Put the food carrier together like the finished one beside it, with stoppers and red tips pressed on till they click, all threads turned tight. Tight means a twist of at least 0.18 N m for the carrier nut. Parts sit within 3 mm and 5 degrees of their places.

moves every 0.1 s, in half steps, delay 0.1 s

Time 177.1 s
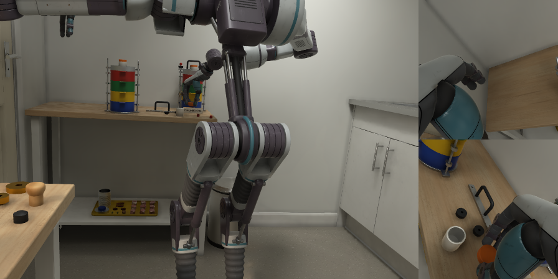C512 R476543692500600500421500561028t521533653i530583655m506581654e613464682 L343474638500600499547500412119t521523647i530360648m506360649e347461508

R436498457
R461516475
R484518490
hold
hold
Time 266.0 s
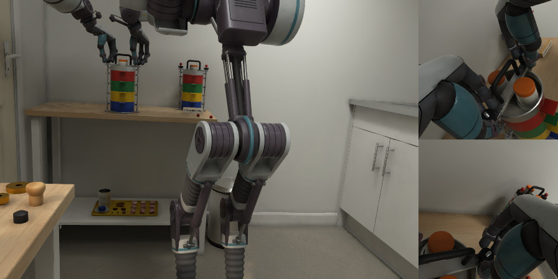C512 R410497688494599508544495590021t521536653i534578655m509577654e512433683 L374497681510599501456505410020t522463653i533423654m509422654e344422549

Rt500500499i500502500m500502500 Li500498500
Rt500497500i500504500m500504500 Lt500503500i500496500m500496500
Rm500503500 Lm500496500
Lm500496499
Rt501500500i500502500m500501500 Li500498500m500499500
R500502500500488500500m500501501 L500500500500492500500
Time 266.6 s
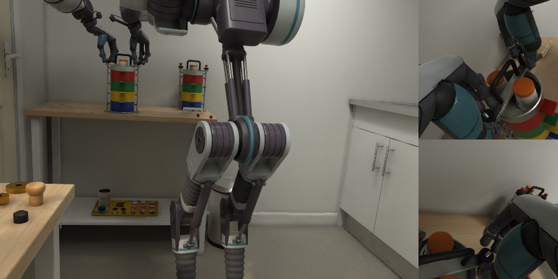C512 R410497688494599508544495590028t521533653i534582655m509581653e512433683 L374497681510599501456505410028t522466653i534419654m509417654e344422549

R500502500500466500500m500502501e531454507 L500500500500480500500
R502500500500438502500 L500500498500466502500
R504496501500410502500e595474532 L500498498500456502500i500499500
R508500502500404502500 L504498499500450500500
R505498503500422502500 L506500501500448500500e514446493
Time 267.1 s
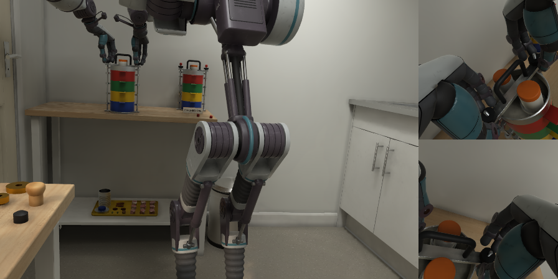C512 R410497688492600505496495600029t521533653i534583655m509583654e529426688 L373498680509600503481504402029t522466653i534418654m509417654e345416545

R502500502498440502500 L502502500500450502500e514450501
R498500500498448502500 L498502498500452502500e504484499
R500500502500452502500 L498502498500448502500e494522501
R500500500500456502500 L500500498500440502500e490540510
R502500500498462502500 L502498500500432502500e489538520
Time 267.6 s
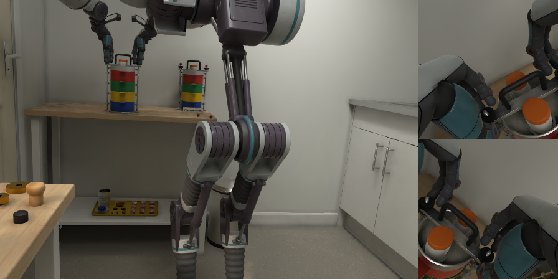C512 R410497688490600500451495587029t521533653i534583655m509583654e541427691 L374498681507600506522504403029t522466653i534417654m509417654e346413545

R502500502498466502500 L502498500502428502500e497518540
R499502504500466502500 L503500503502432502500
R500500502500468502500 L503500503500440502500
R502500500498478502500 L502500500500462502500
hold
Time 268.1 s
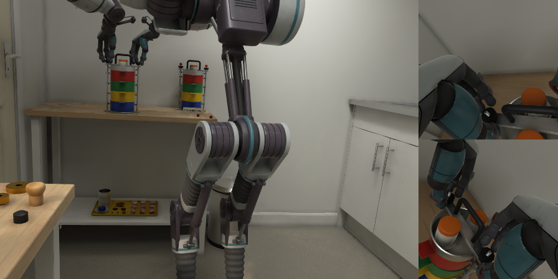C512 R410497688490599497426495567029t521533653i534583655m509583654e549429693 L374497681502599510572505431029t522466653i534417654m509417654e346415555

R498500500
L498502498498500500500
hold
hold
hold
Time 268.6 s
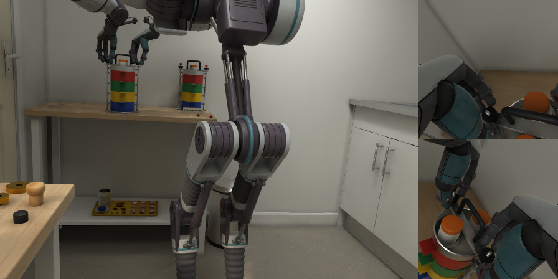C512 R410497688490599496423495564029t521533653i534583655m509583654e550430693 L374498681501600510577505436029t522466653i534417654m509417654e346413557

hold
Rt500503500i500496500m500497500 Lt500497500i500502500m501503500
Rt500504500i500494500m500495500 Lt500495500i500504500m501504500
Rm500495500 Lm500504500
Rt500503501i500495500m500495500 Lt499496500i500504500m500499500
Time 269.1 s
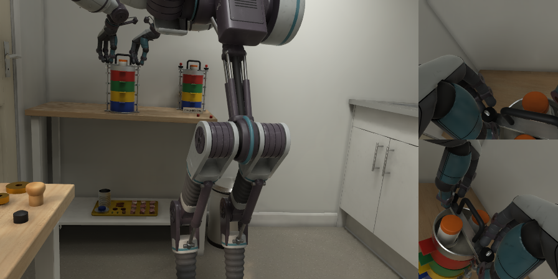C512 R410497688490599496424495564023t522536653i534579655m509579655e550430693 L374497681501600510577505436024t522463653i534420654m509419654e346413557

Rt500498501i500499500m500499500 Lt499497500i500504500
Rt501513496i498493497m499493497 Lt500494498i500503499m500504499
Rt503528490i497486495m499487494 Lt502479493i498509497m499512496
Rt503530488i497485494m499486493 Lt504467486i497516494m499518493
R502498500502508500500t502528490i498484495m499486494 L500498500500514500500t504470488i498515495m499515494
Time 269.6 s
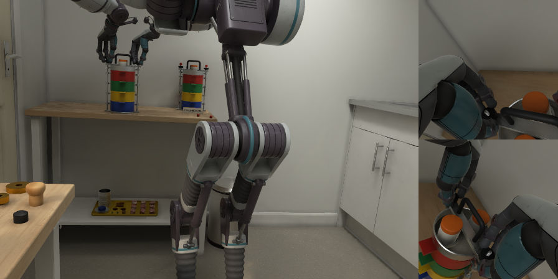C512 R410497688490599496424495564016t522539652i533576654m509576654e550430693 L374498681501600509577505436017t522459652i533422654m509422654e346413557

R502498500502520500500t502527490 L500498500500536500500t503476491i498512496m499512495
R500498498502530500500t502526491 L498498500500556498500t502480493i498511497m500510496
R498500498500534500500t503524492i497486495m500489496 L498498500500566498500t502479493m500511496
R500500500500534500500t503521493i497487496m500491497 L498498500500568498500t502477492i498512496
R502500500500534500500t504518494i498490496m501492497 L500500502500568498500t503475491i498514496m499513495
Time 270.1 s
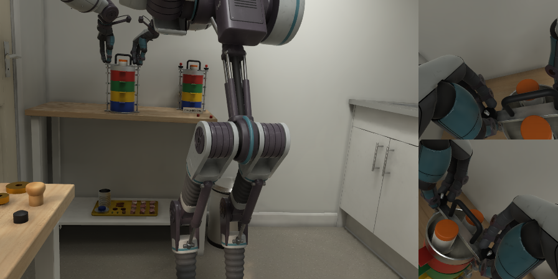C512 R410497688489599499441494581015t520539652i534575654m508575654e545429692 L374498680505600507540504408017t522458652i533422654m509421654e344419546

R502500500500542498500t504516495i498491497m500493497 L500498502500562498500t503476491i498513496m499512495
R500500498500550498500t503514496i498492497m500494497 L500498502500558498500t503477492i499512496
R498500498500556498500t502514496 L500500502500556500500t503478492i499511496m500511496
R498500498500566500500i498491497m500494498 L500500502500556500500m500510496
R498500498500588500500t503516495 L502498500500554498500t503479493i498510497
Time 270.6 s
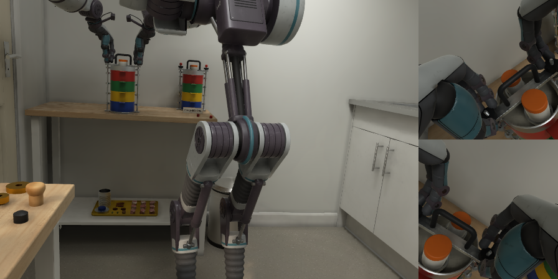C512 R410497688489599503477495597016t521539652i534575654m508575653e535428690 L374498681508600503493504400016t521459652i534423654m508422654e344421543

R498500498500596498500t503517495i498490497m500493498 L502498502500550498500
R497500497501584496500m500493497e402494461 L502500500500544498500
R498500498501558496500 L502498500500532500500
R500498498500528498500 L504498501500516500500
Rt504516495i498491497 Lt502482494i498509497m500508497
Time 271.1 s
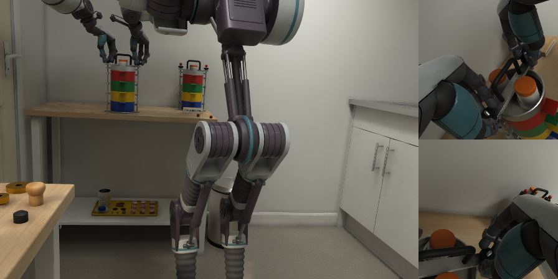C512 R410497688493599509543495590016t520539652i534575654m508575654e513428683 L373498681509600501458505410016t521459653i534423654m508422654e343424548

Lt502486496i499506498m501506498
L504498499t502483495i499507498m501507498
L500500498t502482494i499508497m500508497
hold
hold
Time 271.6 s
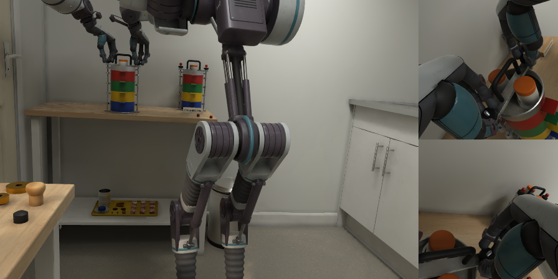C512 R410497688494599508543495590016t521539652i534575654m508575654e512428682 L373498681510600501457505410017t521459653i534423654m508422654e343424548

hold
Rt504515496m500494498
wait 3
Rt503512497i498493498m500495498 Lt502487496i499506498m500506497
Rt501504499i499498499m500498499 Lt501496499i500502499m500502499
Rt500499500i500501500m500501500 Lt500501500i500499500m500499500
hold
Rt500499500i500501500m500501500 Lt500501500i500499500
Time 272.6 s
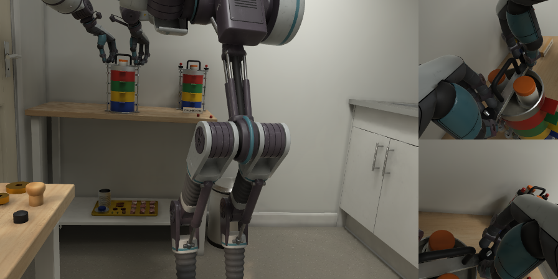C512 R410497688494599508543495590019t521537653i534577655m508577654e512428682 L373498681510600501457505410020t521461653i534421654m508420654e343424548

Rt500499500m500501500 L500500500i500499500m500499500
Rt500497500i500503500m500503500 Lt500503500i500497500m500497500
Rt500496500i500504500m500505500 Lm500497500
Rt500498500 Lm500497500
Ri500503500 Lt501502500m500499500
R500500500500496500500t501500500 L500500500500498500500t501502500m500501500
R502502502500476500500i499501500 L502500500500486500500t501502500m501501500
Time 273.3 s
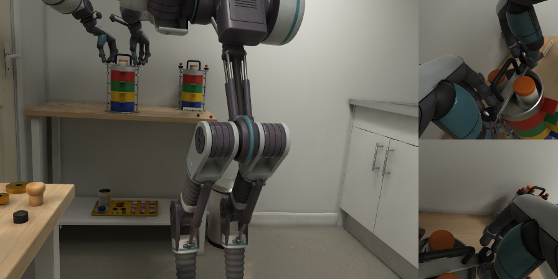C512 R410497688494599508543495590028t520534653i534582655m508582654e512428682 L373498681510600501457505410027t521464653i534418654m508416654e343424548

R502502502500450500500 L504498499500472500500
R505500503500420500500m501501500 L505498497500460500500
R506498501500402500500 L505498497500452500500i500499500
R506498501500410502500 L504498499500446502500
R503498503500430502500 L502498500500444502500e504480491
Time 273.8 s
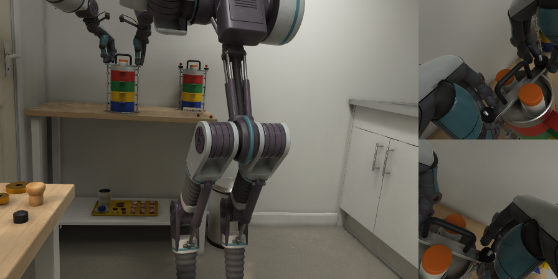C512 R410497688491600504485494599029t521534653i533583655m509583654e527425688 L374498681509600503487504401028t521466653i534418654m509417654e344421544

R502500502500442502500 L500500500500444500500e499506496
R500500502498446502500 L498504498500444500500e496520501
R498500500498454502500 L500502498500438502500
R500498502500462502500 L502500500500434502500
R502498502500468502500 L504496501502432502500e507474543
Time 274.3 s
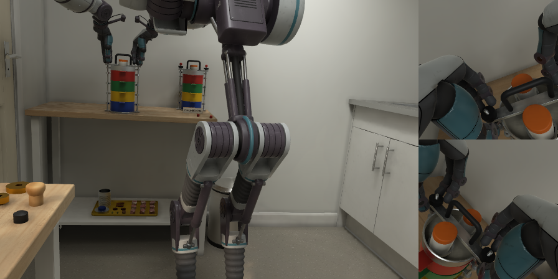C512 R410497688490600499441495581029t521534653i533583655m509583654e543426692 L374498681506600507539504408029t521466653i534417654m509417654e344421544

R503500503498468502500 L502498500500434502500
R502500502498468502500 L502502500500438502500
R500500502500476502500 L500500502500458502500
hold
hold
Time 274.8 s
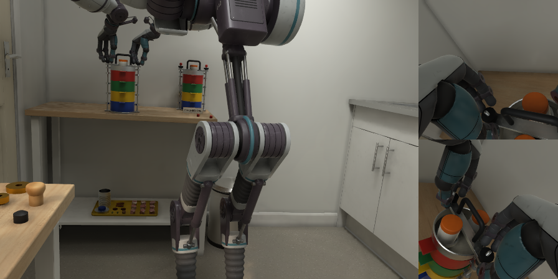C512 R411497688490599497423494564029t521534653i533583655m509583654e550428693 L374497681502599510577505437029t521466653i534417654m509417654e346413557

hold
hold
hold
R502502502 L502502500
L502502500
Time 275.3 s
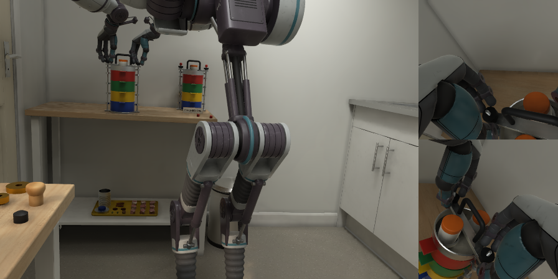C512 R411497688490599497423494564029t521534653i533583655m509583654e550428693 L374497681501600510577505436029t521466653i534417654m509417654e346413557

R500502500
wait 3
Rt500502500i500497500m500497500 Lt500498500i500501500m500503500
Rt500504500i500495500m500496500 Lt500496500i500503500m500505500
Ri500495500m500496500
Ri500495500m500495501 Li500503501m500499500
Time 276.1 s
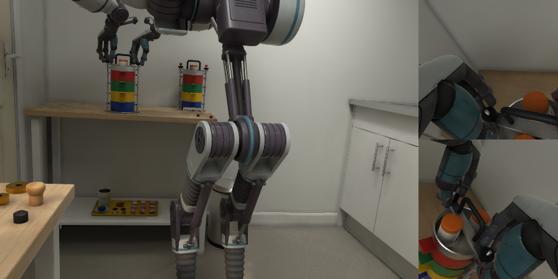C512 R411497688490599497423494564023t521536653i534580655m509580654e550429693 L374497681501600510577505436025t522464653i534419654m509419655e346413557

Rt500498500i500499499m500499500 Lt500497501i500504501
Rt501511497i499493498m499495498 Li499500500
Rt503524492i498487496m499490495 Lt500498499i499503499m500503499
Rt504534487i497482494m499486493 Lt501488495i498508497m499509497
Rt504530489m499488494 Lt502483494i499512497m499511497
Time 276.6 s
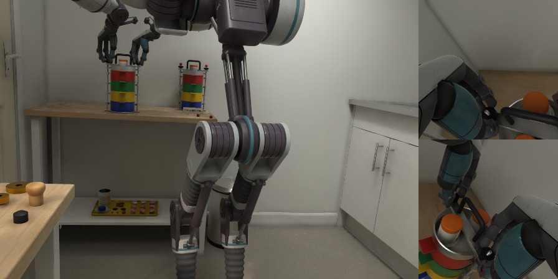C512 R411497688490599497423494564018t521539652i534578655m509576653e550429693 L374497681501600510577505436022t522461654i534420655m509418655e346413557

Rt503524492i498485495m499490496 Lt502480493i498513496m499511496
R500498500500506500500t503523493m500491497 L500500498500512500500t503474490i498516495m499514494
R498498500500520500500t502521493i498486495m500492497 L500500498498534500500t503470488i497517494m499515493
R498498498498530500500t502519494i498488496m500493497 L498498498498554500500t503468487i497518494m499516493
R498498498500534500500t502517495i498489497m500494498 L497498497500566500500t503467486i497519493m500517493
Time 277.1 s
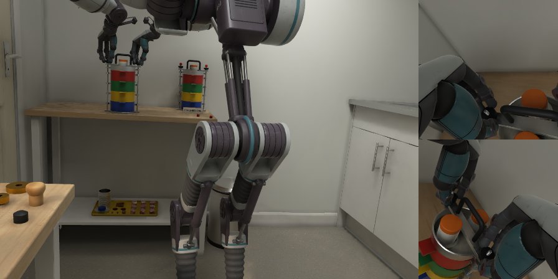C512 R411497688489599497427494568016t521539652i534577654m509575653e549429693 L374498681502600509570505429017t522459652i534422654m508421654e346414554

R498498498500534500500t503519494m500493497 L498500498500570498500t503468487i497518494m500516493
R498498498500536498500t503521494i498488496 L498500500500568498500t503470488i498517494
R498498498500542498500t504522493i498487495m499492496 L498500500500564498500t503472489i498516495m499515494
R498498498500550498500t504520494i498488496e446480486 L500500500500558498500t504473490i498514495m499514494
R498498498500554500500t504519494m499493497 L500500500500556498500t504475491i497513496e498510500
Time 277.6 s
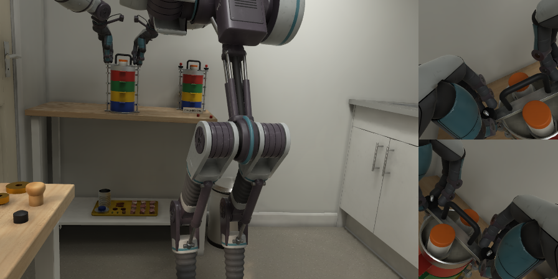C512 R410497688489599500457495590016t520539652i534577654m509576653e538426691 L374498681507600505514504401016t520459652i534423654m508421654e344420543

R498498498502564500500 L500500502500556498500t504477492i497511496m500513495
R499500496500586498500 L500500500500554498500t504478492m500512495
R497498497501598496500 L500500502500550498500
R495498497501588496500 L498500502500544498500t504479493i499510497m500511496
R497498497502562498500 L500498502500534498500t504478493i499511497
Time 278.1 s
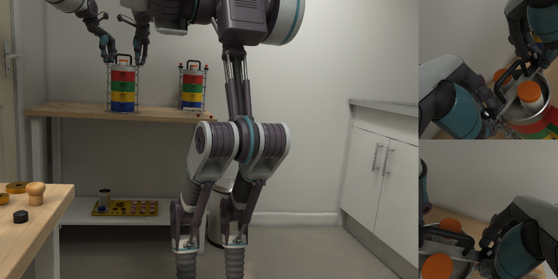C512 R410498688491599505516496599016t521539652i534576654m508575653e521427686 L374498681509600501471504404017t520460652i533423654m509421654e343423546

R498498498500532498500 L502498500500518500500t504474491i498513496m500513495
hold
Li498513496m499514495
Rt504518494 L502500500t503474491m499513495
Rt503513496i498491497m501496498
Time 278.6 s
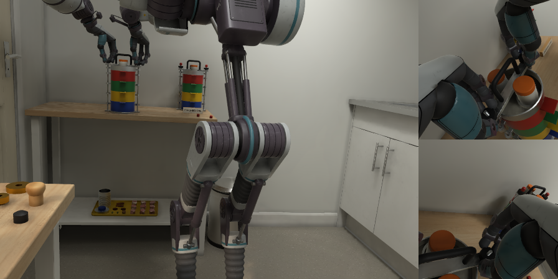C512 R410498688494600508544496590016t521540652i534576654m508576654e512429683 L374498681509600500457504410017t521460652i534423654m509421654e343424548

Rt503512497i498492498 Lt502479493i498510497m500511496
Rt501505499i499496499m500498499 Lt501491498i499504499m500505499
Rt499500500i500499500m499500500 Lt501500500i500499500m499500500
Rt499500500i500500499 Lt501500500m500499500
Rt500499500m500501500 Lt501500500i500499500
Ri500501500 Lt501500500i500499500m500499500
Rt500498500i500502500m500502500 Lt500501500i500497500m500498500
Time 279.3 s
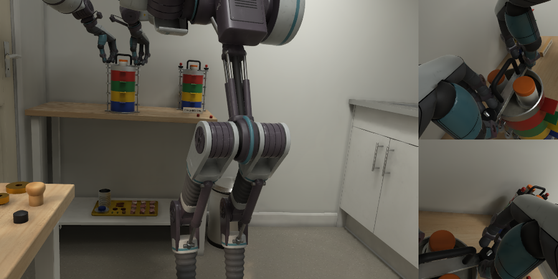C512 R410497688494600508544496590020t521537653i535579654m508578654e512429682 L374498681509600500457504410022t521463653i534422655m509420655e343424548

Rt500497500i500503500m500503500 Lt500503499i500496499m500496499
Rm500503500 Li500497500
Rt500499500 Li500498500m500499500
R500500500500498500500t501499500i499501500 Lt500501501
R502500500500480500500m501501500 L500500500500490500500t501501501i500499500
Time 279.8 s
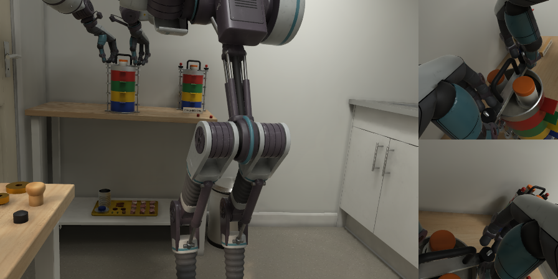C512 R410497688494600508543496590026t520535653i535582654m508581654e512429682 L374498681509600500457504410028t521465652i534418654m509416654e343424548

R502500502500456500500t501499500m501501500 L500500500500474500500
R503500503500426502500 L502498498500460500500
R506500501500404502500 L502498498500452500500
R508500502500408502500 L502498498500448502500e504480482
R506498501500426502500 L502500498500446502500t500501500
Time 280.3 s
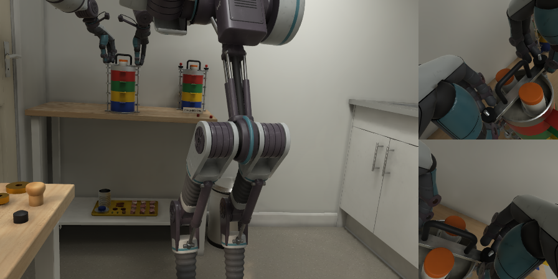C512 R410497688491600504489495599028t521534653i534582654m509582654e526426687 L374498681509600502485504401029t521466653i534417654m509417654e344421545

R500500502500440502500m500501500 L502500498500446502500e499502494
R498500502500444502500t500499500 L500502500502444500500e496518499
R500502502500452502500 L498502500502438500500
R502500502498462502500 L500500500500434502500e502490527
R503500503498468502500 L504496501500432502500
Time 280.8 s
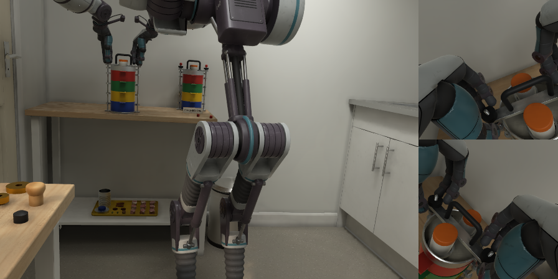C512 R410497688490600500442495581029t521533653i534582654m509583654e542427692 L374498681506600507536504407030t521467653i534417654m509417654e344421544

R502500502498466502500 L504500501500432502500
R502502502500466502500e530506505 L502500500500436502500
R500500502500476502500 L502502500500454502500
hold
hold
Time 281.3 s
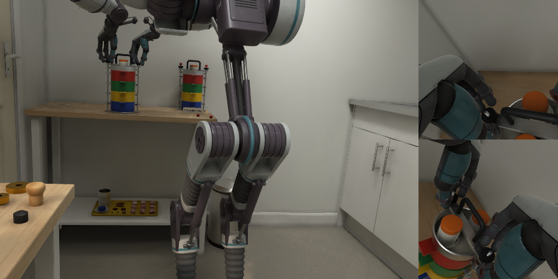C512 R411497688490599497424494564029t521533653i534582654m509583654e549428693 L375498681501599510577505436030t521467653i534417654m509417654e346414556

hold
hold
L500500500
Rt500501500i500498500m500498500 Lt500498500i499502500m500502500
R500500500500498500500t500504500i500495500m500496500 Lt500495500i499504500m500505500
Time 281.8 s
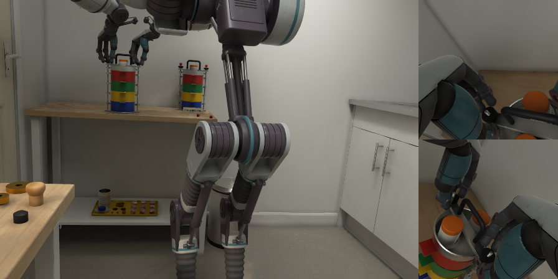C512 R410497688490599496424494565029t521533653i534582654m509583654e550428693 L374498681501600509577505436030t521467653i534417654m509417654e346414557

hold
Ri500495500m500496500 Lt500496500i500504500m500505500
Rt500499500i500499500m500499500 Lt500496500i500499500m500501500
Rt501512497i499494498m499495498 Lt501491498i499505499m500504498
Rt503526492i498488496m499489496 Lt502476492i498512496m499511495
Rt504536486i497483494m499484493 Lt503471489i498516495m499515494
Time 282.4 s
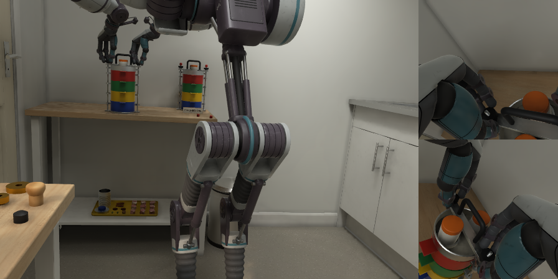C512 R410497688490599496423494564018t521538652i534576654m509577654e550429693 L374498681501600509577505436019t521460653i533421655m509422654e346414557

R500500500500504500500 L498500500500506500500t502479492i499512496m500511495
R500500500500518500500i497483494m499484493 L498498500498528500500t502480493i499513496m500511496
R502500502500528500500t504534487 L498498502498552500500m500510496
R500502500500532500500t503531488m499485493 L496498499500564498500
R500502500500532500500t503529489i498485495m500486494 L498498500500568498500t502477492i497513496m499511496
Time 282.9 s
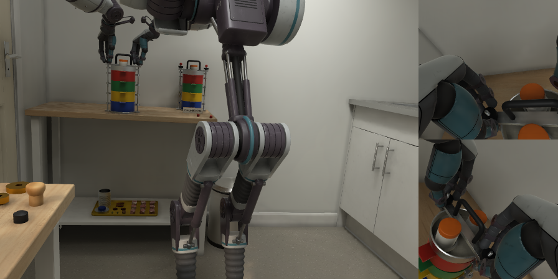C512 R410497688489599498435495575016t521539652i533575654m508577654e547428693 L374498681504600507554504416017t522460652i534422654m509424654e344418549

R500502500500534498500t502522493i499489497m500489496 L498498502500568498500t502474491i497514496
R502502500500542498500t502518494i499491497m500491496 L500498502500564498500i497515495m499512495
R500502498500550498500t502519494m499490496 L500498502500560498500m500511495
R500502498500556498500t502520494 L498500502500558498500t501476491i498514495
R500502498500564498500 L498500502500556498500t501477492i498513496m500509496
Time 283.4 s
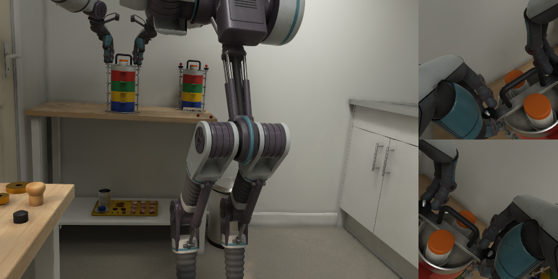C512 R410497688489599501464495593017t521539652i534575654m509578654e539427691 L374498681507600504505503400017t523460653i533422654m508425654e344421544

R500502498500584498500t503521494i498490497 L500498500500554498500t500478492
R498502498500596498500t503521493m500489496 L500498500500552498500t500478493
R498502498500588498500 L500500502500546498500t500479493m500508497
R498502498501564496500 L500498502500536500500i499512496
R500502498501534496500 L502498500500520500500
